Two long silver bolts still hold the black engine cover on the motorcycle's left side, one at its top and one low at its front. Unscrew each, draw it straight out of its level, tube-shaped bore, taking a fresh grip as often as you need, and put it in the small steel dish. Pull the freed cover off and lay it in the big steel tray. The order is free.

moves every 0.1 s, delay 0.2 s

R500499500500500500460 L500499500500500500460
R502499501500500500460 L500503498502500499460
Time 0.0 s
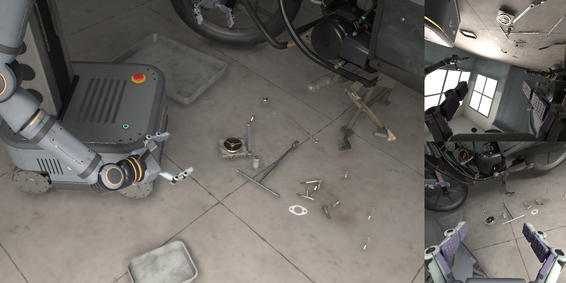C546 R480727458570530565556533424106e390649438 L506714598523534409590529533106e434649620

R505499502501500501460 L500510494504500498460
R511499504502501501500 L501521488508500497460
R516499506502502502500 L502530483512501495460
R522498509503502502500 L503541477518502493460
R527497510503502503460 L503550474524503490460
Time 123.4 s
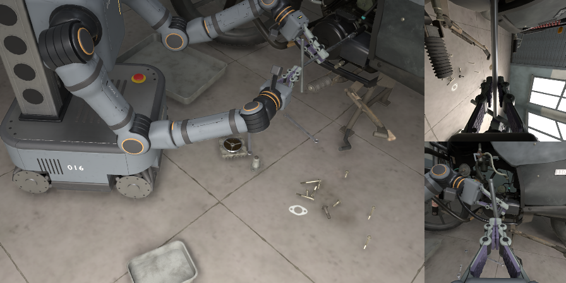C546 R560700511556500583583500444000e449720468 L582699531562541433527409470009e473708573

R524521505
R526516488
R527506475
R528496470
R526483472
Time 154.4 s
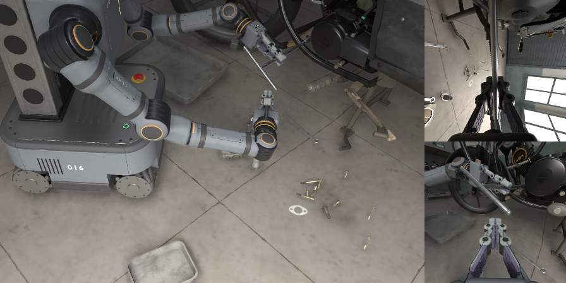C546 R547738531514500599599500486000e463712474 L557721558567530432520405478009e439720604

L501498500
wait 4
L500498500
L501497500
hold
L501498501
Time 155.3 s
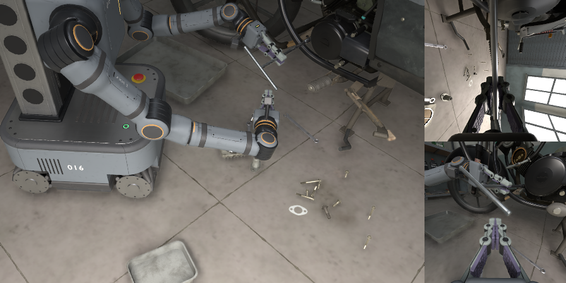C546 R547738532514500599599500486000e463711474 L557721558567530432520405478009e440720604

L501498502
L502498502
L502498502
hold
L501498502
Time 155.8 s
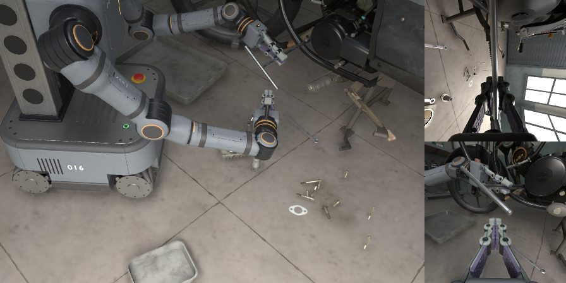C546 R547738532514500599599500486000e463711474 L558721559567530432520405478009e441720605

hold
hold
L500498500
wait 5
R509498500500503500500
R518496499500506500500
R520491499500506500500
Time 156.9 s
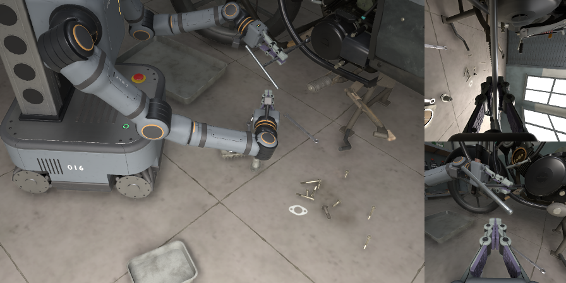C546 R548738532514500599599500486000e463711474 L558721559567530432520405478009e441719605

R515486498500505500500
R508483498
R504481497
R503481497
R503480497
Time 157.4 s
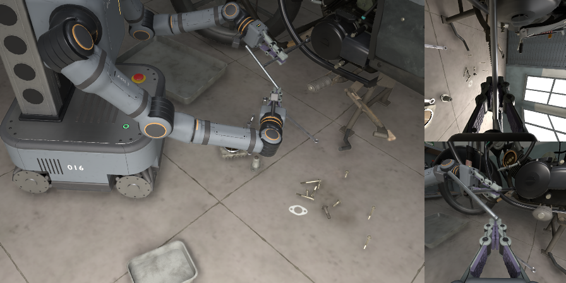C546 R554734531521501598598500479000e465710474 L558721559567530432520404479009e441719605

R502479498
R502476498
R502475499
R501476500
R500482501
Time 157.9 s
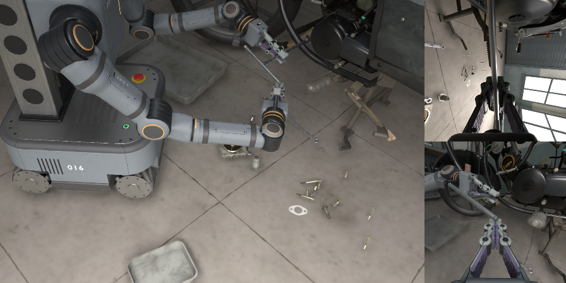C546 R555728530521502598598500479000e463711474 L559719559567529431521404480010e441719605

hold
hold
R499499501
hold
R499499500
